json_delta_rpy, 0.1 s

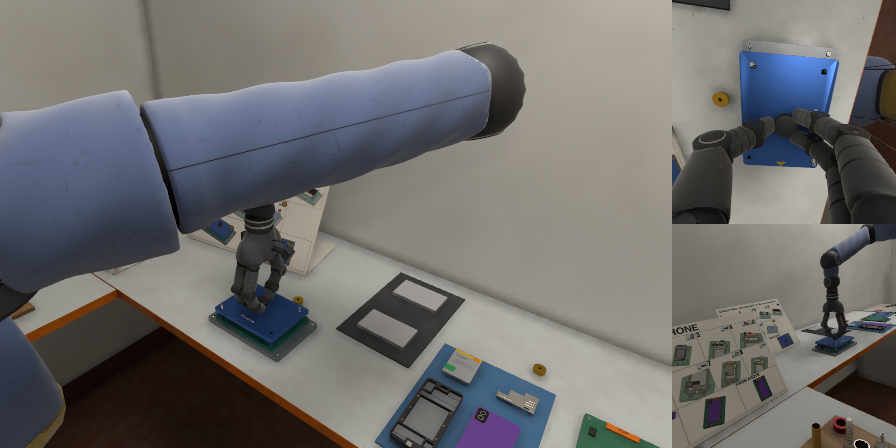R 619 -154 73, -3 0 -100, -98 19 3, 19, tips 0 -23 176, 15 20 178, -15 18 178. Base. Camera -61 -608 695, 82 34 -47, 40 -91 4

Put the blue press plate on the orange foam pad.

{"arm": {"position": {"x": 0.6, "y": -0.6, "z": -2.8}, "grip": 0.03, "thumb": {"thumb_x": 0.0, "thumb_y": -5.1, "thumb_z": 3.1}, "index": {"index_x": 0.0, "index_y": 4.8, "index_z": 2.8}, "middle": {"middle_x": 0.0, "middle_y": 4.9, "middle_z": 2.9}}}
